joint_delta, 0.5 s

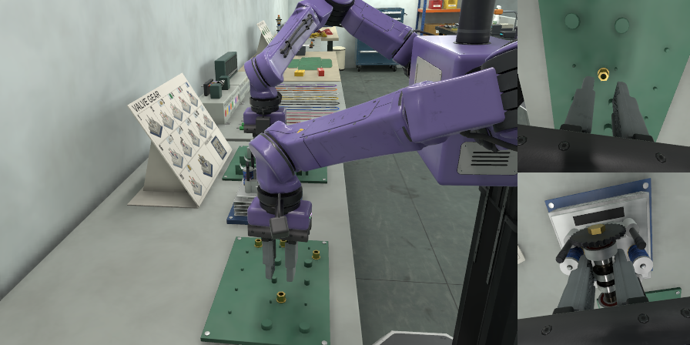R joints 125 13 54 96 -34 -76 -3, 475 -22 119, 0 -1 -100, -100 3 0, 25. L joints 151 66 15 121 -57 -78 -38, 419 343 64, 0 0 -100, 99 -13 0, 24. Torso joints 699. Base. Camera 379 941 496, 11 -91 -39, -99 -11 -3

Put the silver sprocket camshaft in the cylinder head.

R477490485500471533492490 L501501499501500500500500 B500500500
